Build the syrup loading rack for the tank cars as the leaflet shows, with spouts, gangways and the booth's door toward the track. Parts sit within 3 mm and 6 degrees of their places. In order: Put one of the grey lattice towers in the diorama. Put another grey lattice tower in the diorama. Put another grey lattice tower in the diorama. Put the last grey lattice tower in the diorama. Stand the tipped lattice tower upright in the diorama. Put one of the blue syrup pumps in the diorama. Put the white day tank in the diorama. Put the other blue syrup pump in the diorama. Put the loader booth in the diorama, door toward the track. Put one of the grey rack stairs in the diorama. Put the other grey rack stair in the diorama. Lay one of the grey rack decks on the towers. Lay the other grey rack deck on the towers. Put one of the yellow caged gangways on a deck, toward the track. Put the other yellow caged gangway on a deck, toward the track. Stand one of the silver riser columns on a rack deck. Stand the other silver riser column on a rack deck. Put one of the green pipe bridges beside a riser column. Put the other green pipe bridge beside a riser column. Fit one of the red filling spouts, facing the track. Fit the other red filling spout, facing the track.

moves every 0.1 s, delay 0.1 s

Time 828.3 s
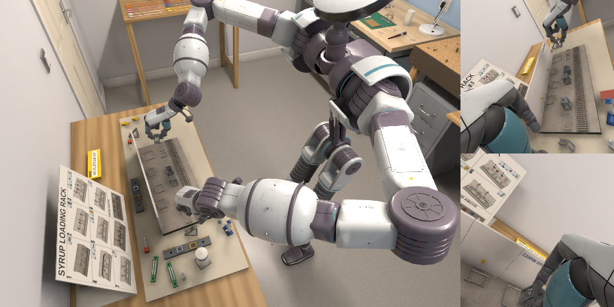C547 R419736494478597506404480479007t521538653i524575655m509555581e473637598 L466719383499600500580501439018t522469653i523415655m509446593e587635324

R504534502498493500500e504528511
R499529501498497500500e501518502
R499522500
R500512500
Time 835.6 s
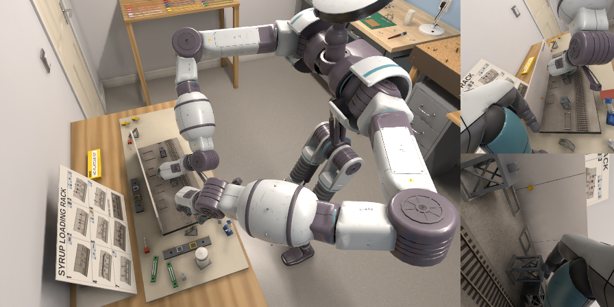C547 R431760466472570565406492468020t521529653i522585655m509554593e459651529 L466719383500600500580500439018t522469653i523415655m509446593e587637324

Rt500504500i500496500
Rt500503500i500495500
Rt500503500i500495500
Rt500503500i501495500
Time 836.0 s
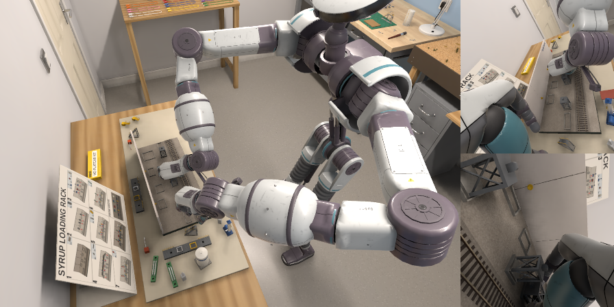C547 R431760466472570565405492469012t521534653i523579655m509554593e459651528 L466719383500600500580500439018t522469653i523415655m509446593e587637324

R500499500t500504500i501494500
R500497500t500501500i500499500
R500494500t500502500i500497499m500500499
R500490500t501505499i501494498m500500496
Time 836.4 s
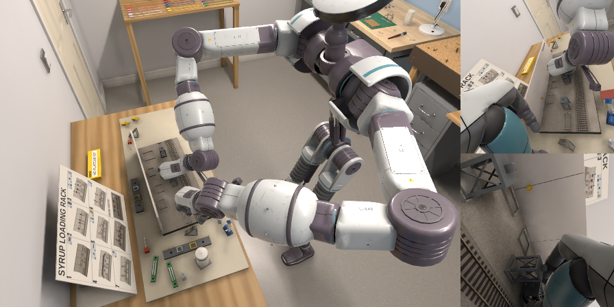C547 R431759466472570565405492469009t521535653i524576655m509554593e459651529 L466719383500600500580500439018t522469653i523415655m509446593e587637324

R500487500
R500490500t501507498i501494498m500500496
Rm500500496
Rm500500496
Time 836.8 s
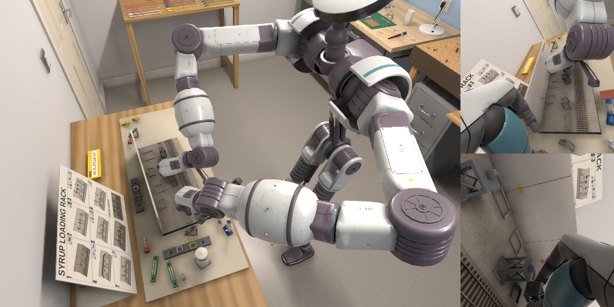C547 R431755466472570565405492469008t522536653i524575655m509554588e459648530 L467719383500600500580500439018t522469653i523415655m509446593e587637324

R500501500t500506499m500500496
hold
R500493500i501494499m500500497e501493500
R500481501e500484504
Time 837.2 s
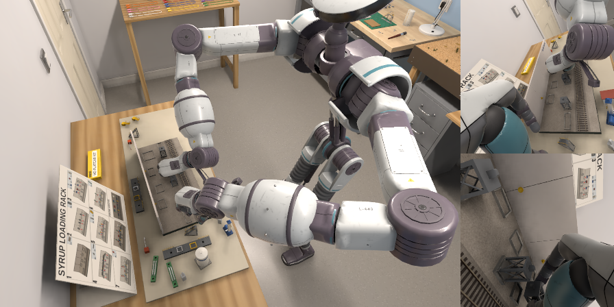C547 R431755466472570566405492469008t521536653i524575655m509554583e459649530 L466719383500600500580500439018t522469653i523415655m509446593e587637324

R498469505497502498500m500501498e500477517
R496465515492504496500e499477535
R491467527486508495500e499480557
R488479539479511493500e501491576
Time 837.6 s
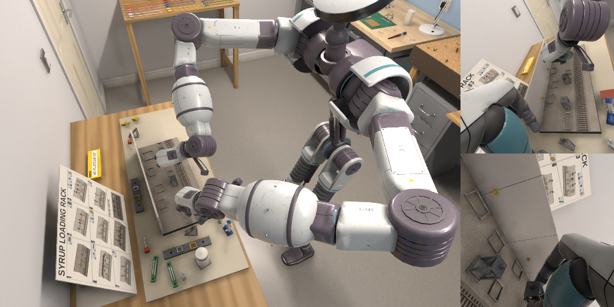C547 R430743469476575561404492472009t521536653i524575655m509555581e459641536 L466719383499600500580501439018t522469653i523415655m509446593e587636324

R487494548475514492500e506503589
R485500551473515493500e513509594
R486504551472515494500e521514593
R487508551471514496500e528518592
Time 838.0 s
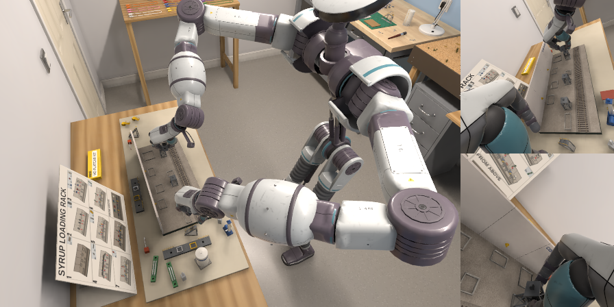C547 R426741486493594534400495493009t521536653i524575655m509555581e462640569 L466719383499600500580501439018t522469653i523415655m509446593e587637324

R488510552471514498500e535520589
R488512552471514499500e540522584
R489514552471514501500t502507498e545524578
R489515551471514502500e549524571
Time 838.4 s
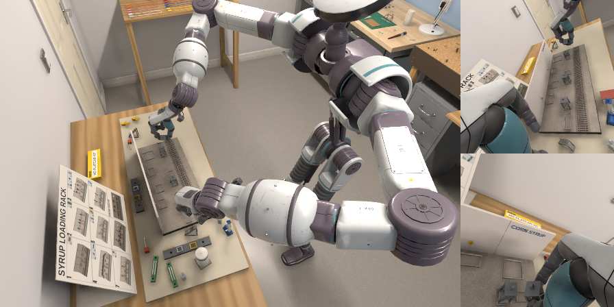C547 R422745505498600497401498514009t521536653i524575655m509555581e475648603 L467719383499600500580501439018t522469653i523415655m509446593e587637324

R490514549472514504500e550521562
R491515546474513505500e548519552
R493516542476512506500e543517542
R493515538478511506500
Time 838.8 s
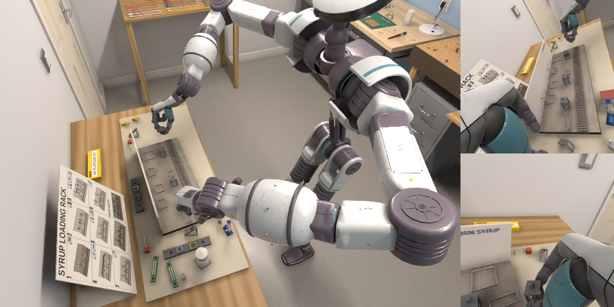C547 R419751523488592462405501533008t522536653i524575655m509555581e495656628 L467719383500600500580500439018t522469653i523415655m509446593e587637324

R494515534481510506500
R494514530483509506500
R496514524486507505500
R498517519489505504500
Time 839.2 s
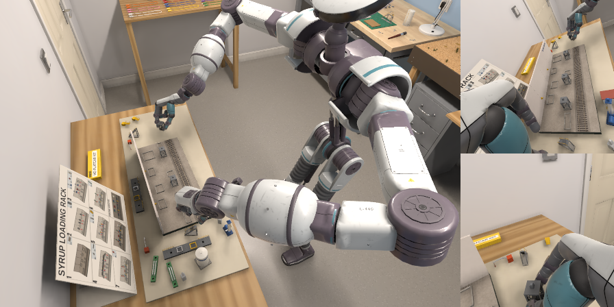C547 R416756535475578443410503544008t522536653i524575655m509555581e508661639 L466719383499600500580501439018t522469653i523415655m509446593e587637324

R498514512493504503500
R499508506
R499501501499501501500
hold
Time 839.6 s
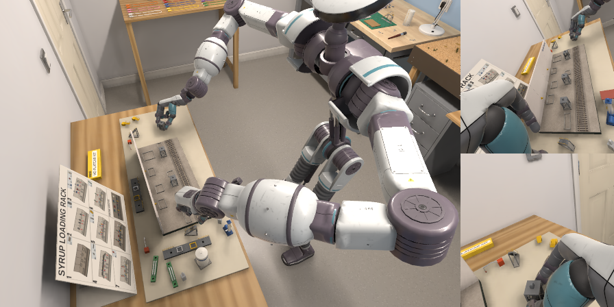C547 R416760539470573438412504548008t522536653i524575655m509555581e512664641 L466719383500600500580500439018t522469653i523415655m509446593e587637324

R500501500
hold
R501501500501500500500
R501502500501499499500
R501504500501499499500
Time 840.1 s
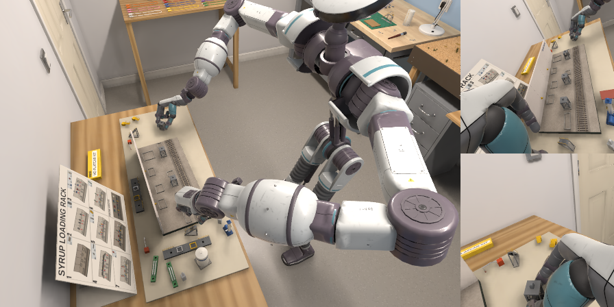C547 R416760539469573439412504548008t522536653i524575655m509555581e512664641 L466719383500600500580500439018t522469653i523415655m509446593e587637324

R500506500
R500506500
R500504500t501506499
hold
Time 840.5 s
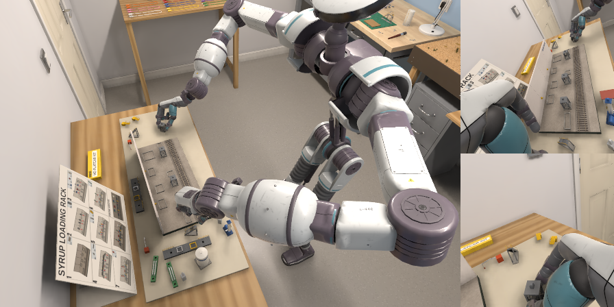C547 R416762539471573439412504547008t522536653i524575655m509555581e511665640 L466719383500600500580500439018t522469653i523415655m509446593e587637324

hold
hold
Rt500503499i500497499
Rt500500499i500499500
Rt500499500i500501500
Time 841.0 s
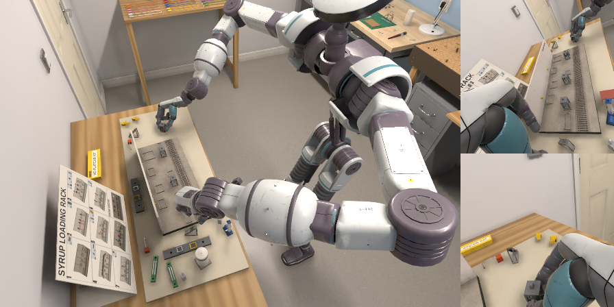C547 R416762539470573439412504547009t522536653i524575655m509555581e511665640 L466719383500600500580500439018t522469653i523415655m509446593e587637324

hold
Rt500499500i500501500
Rt500499500i500501500
Rt500495500i499505500m500500501
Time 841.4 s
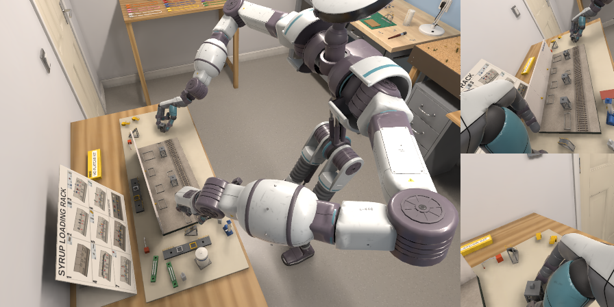C547 R416762539471573439412504547011t522534653i524577655m509555581e511665640 L466719383500600500580500439018t522469653i523415655m509446593e587637324

Rt500492500i499511499m500501504
Rt500494500i499509499m500499508
Rt500498500
Rt500501500m500499506
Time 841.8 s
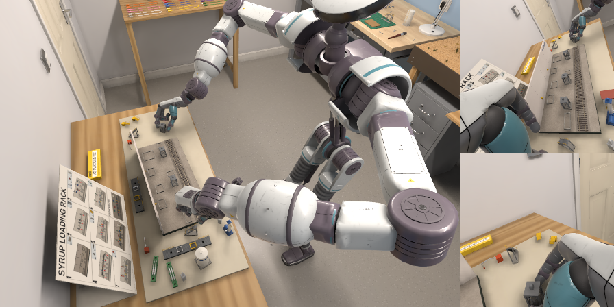C547 R416762539471573439412504547023t522527653i523586654m509555587e511665640 L466719383500600500580500439018t522469653i523415655m509446593e587637324

Rt500502500
Rm500500503
hold
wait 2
R500495500501500500500
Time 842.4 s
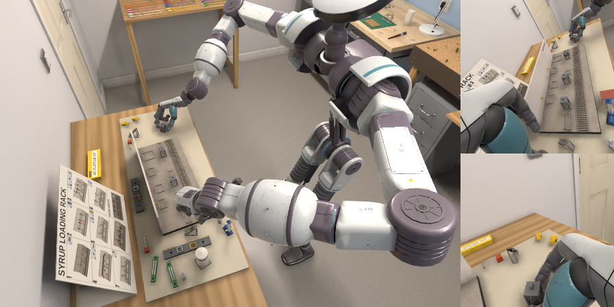C547 R416762539471573439412504547021t522529653i523587654m509554592e511665640 L466719383500600500580500439018t522469653i523415655m509446593e587637324

R500486500502500499500
R500480500506500498500
R502480500512500495500e496485499
R504484500518499493500e489485493
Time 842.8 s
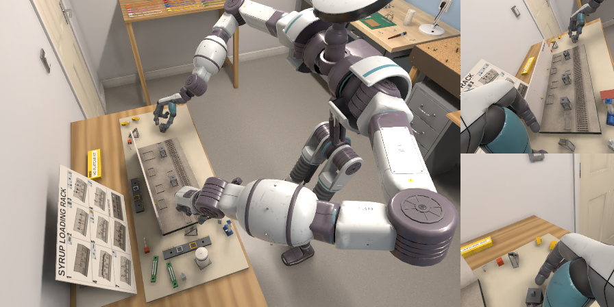C547 R416757540472577443412503548021t522529653i523587654m509554592e512663641 L466719383500600500580500439018t522469653i523415655m509446593e587637324

R504486499522499492500
R505490500524499490500
R505491500524499490500
R504492500523499491500
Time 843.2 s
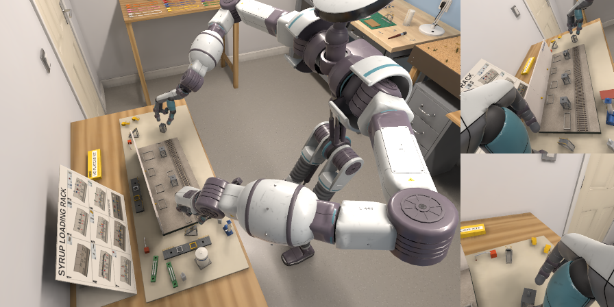C547 R418752541483593467412500547021t522529653i523587654m509554592e507658638 L467719383500600500580500439018t522469653i523415655m509446593e587636324

R504494499522499492500
R504496499520499492500e473491476
R503497499518500493500e476492478
R502499500513500495500
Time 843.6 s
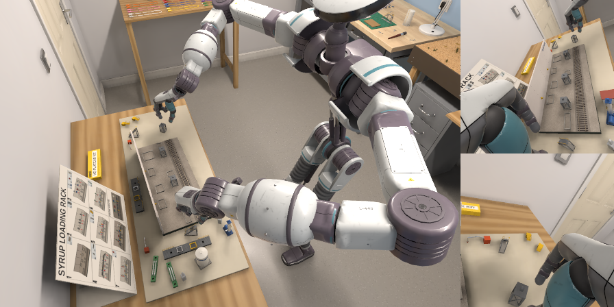C547 R421750542494600494411497546021t522529653i523587654m509554592e497655630 L466719383500600500580500439018t522469653i523415655m509446593e587636324

R501499500
hold
R500500500501500500500
R500500500
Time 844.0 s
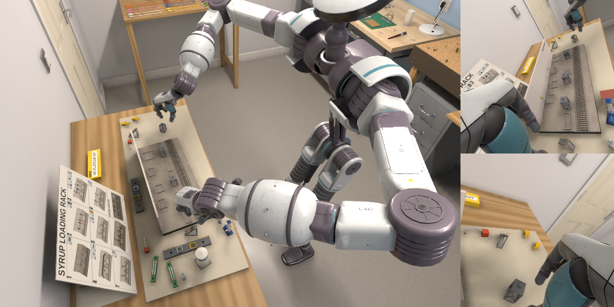C547 R421750542497600502411497545021t522529653i523587654m509554592e493654626 L466719383500600500580500439018t522469653i523415655m509446593e587637324

hold
hold
hold
R493504493
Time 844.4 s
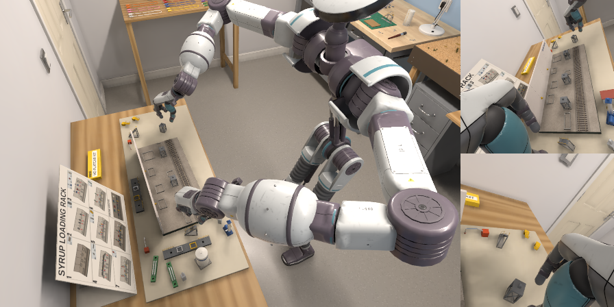C547 R421750542497600503411496545021t522529653i523587654m509554592e492654626 L466719383500600500580500439018t522469653i523415655m509446593e587637324

R486508488
R485513486e485502483
R489515490e489502487
R494514494e493503492
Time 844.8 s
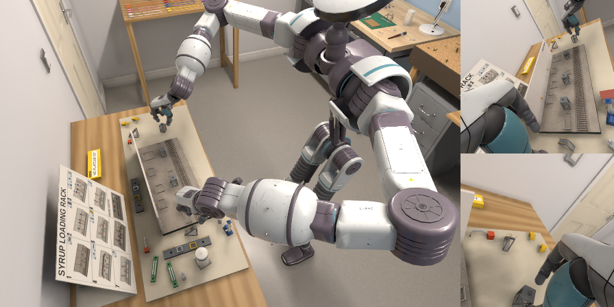C547 R416754538497600503411496545021t522529653i523587654m509554592e488655621 L466719383500600500580500439018t522469653i523415655m509446593e587636324

R499512498e497505496
R501508500e499503499
R500502500
R500501500
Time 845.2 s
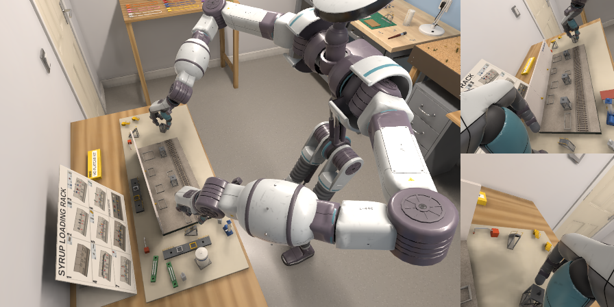C547 R416758537497600503411496545021t522529653i523587654m509554592e486656619 L466719383499600500580500439018t522469653i523415655m509446593e587636324

hold
hold
Rt500502500i500498500
Rt500504500i500497500
Ri500497500
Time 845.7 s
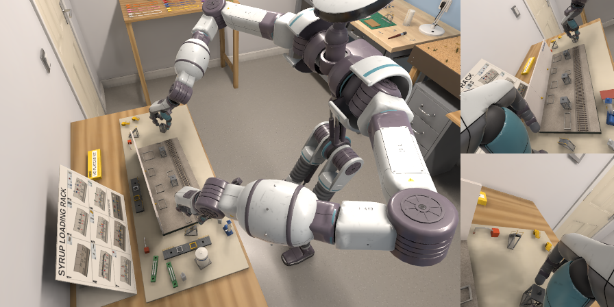C547 R415758537497600503411496545020t522530653i523587654m509554592e486656618 L466719383500600500580500439018t522469653i523415655m509446593e587636324

Rt500503500i500497500
Rt500503500i500497500
Ri500497500
Rt499503500i500497500
R500499500t499503500i500497500
R500497500t500503500i501496500
